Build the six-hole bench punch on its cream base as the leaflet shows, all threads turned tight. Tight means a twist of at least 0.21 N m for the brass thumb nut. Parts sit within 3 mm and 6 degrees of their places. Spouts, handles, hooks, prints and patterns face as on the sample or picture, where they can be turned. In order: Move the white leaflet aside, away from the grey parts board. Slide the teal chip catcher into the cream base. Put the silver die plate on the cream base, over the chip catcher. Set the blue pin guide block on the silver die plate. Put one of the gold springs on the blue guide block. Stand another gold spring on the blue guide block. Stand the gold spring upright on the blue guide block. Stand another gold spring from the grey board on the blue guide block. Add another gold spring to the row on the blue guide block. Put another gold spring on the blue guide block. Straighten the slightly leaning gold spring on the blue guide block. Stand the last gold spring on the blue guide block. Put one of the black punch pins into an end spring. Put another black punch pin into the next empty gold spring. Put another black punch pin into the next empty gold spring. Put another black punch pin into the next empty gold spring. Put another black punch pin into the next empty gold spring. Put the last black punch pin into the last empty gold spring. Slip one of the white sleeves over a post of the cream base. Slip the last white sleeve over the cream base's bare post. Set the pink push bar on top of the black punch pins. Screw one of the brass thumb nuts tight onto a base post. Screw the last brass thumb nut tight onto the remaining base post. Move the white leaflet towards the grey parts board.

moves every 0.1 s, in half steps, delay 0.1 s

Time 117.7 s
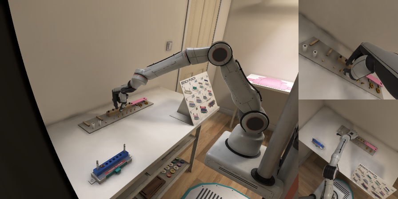C524 R458631503492599507424490564004t521548676i522585678m509562605r486557594l469556585e581527451

hold
hold
R503496500
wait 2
R501498498
hold
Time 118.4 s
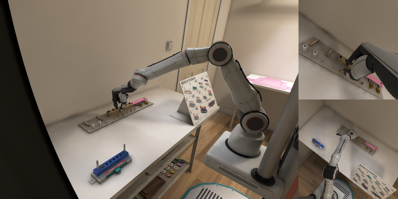C524 R458631503492599507424489564004t521548676i522585678m509562605r486557594l469556585e581527451

R503498500
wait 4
R503504500
R503512500
R503522500
R504530501
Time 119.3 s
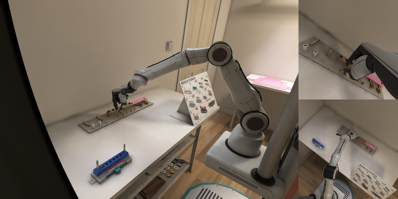C524 R458632503492599507424489564004t521548676i522585678m509562605r486557594l469556585e580528451

R504534501
R503530500
R503520500
R503512500
R503506500
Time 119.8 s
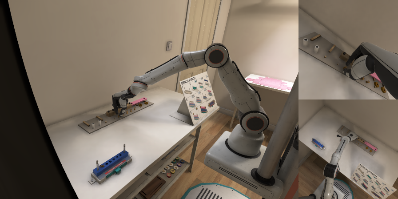C524 R458640503492599507424490564004t521548676i522585678m509562605r486557594l469556585e578530452

hold
hold
hold
Rt500504500i500495500
hold
Rt500504500i501495500
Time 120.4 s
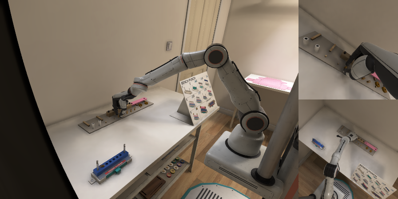C524 R458642503492599507424489564002t521550676i522583678m509562605r486557594l469556585e577530452

Rt500504500i501495500
Rt500501499i500498499
Rt500504499i500494498m500500498r500500498l501500498
Rt501508497i501491496m500500495r500500496l501501496
Rt501510497r500500496
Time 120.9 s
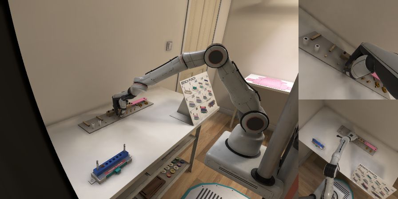C524 R458641503492599507424489564000t521551676i523580678m509562605r486557593l470556585e577530452

Ri501491497m500500495r500500496l501501496
Rm500500496r500500496l501501497
Rm500500496r500500496l501501497
Rm500500496r499501496l500501497
Rm500500496r499501496l500500497
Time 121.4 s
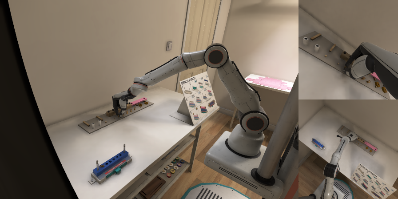C524 R458641503492599507424489564000t521553676i523579678m509563597r487557586l470557578e577530452

R502494501m500500496r499501496l500501497
R503486500m500500496r500501496l500501497
R502472497m500500496l500501497
R503460492
R503460474m500501498r499502499
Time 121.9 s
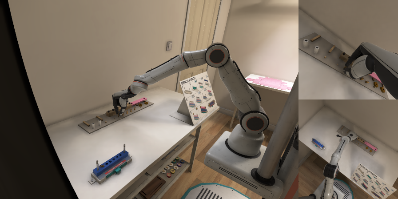C524 R458639502492599507424489564000t521553676i523579678m509563591r486558581l469559574e578529452

R504468444504500498500
R505482417505500497500
R506490400504500495500m500500499r500502499
R506494390504500495500
R504494388505500494500
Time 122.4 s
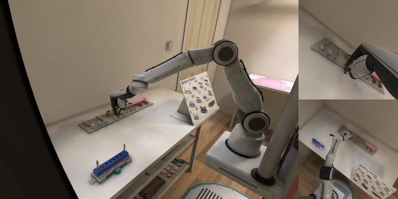C524 R459632483494599510424489564000t521553676i523579678m509564589r486560580l469559573e582525444

R506494390505498494500
R507494391504500495500
R505494391504500495500
R504494388505500494500
R505496387503500492500
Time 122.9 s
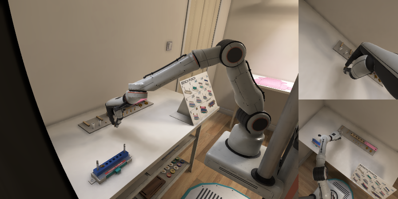C524 R460630453498599515424488564000t521553676i523579678m509564589r486561580l469559573e583524433

R506494390504500495500
R506494390504498495500
R506494393505498494500
R504494388505500494500
R505494391502500494500
